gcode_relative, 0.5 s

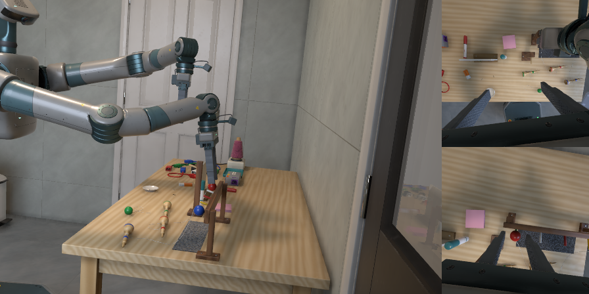R 829 -149 918, 17 -3 -99, -15 -99 0, 51. L 697 3 1103, 0 0 -100, 0 -100 0, 128. Camera 785 -1568 1258, 4 99 -16, 100 -3 9

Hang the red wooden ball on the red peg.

T1 G91 G1 X1.7 Y-0.1 Z-19.3
T2 G91 G1 X0.1 Y-0.3 Z-0.1
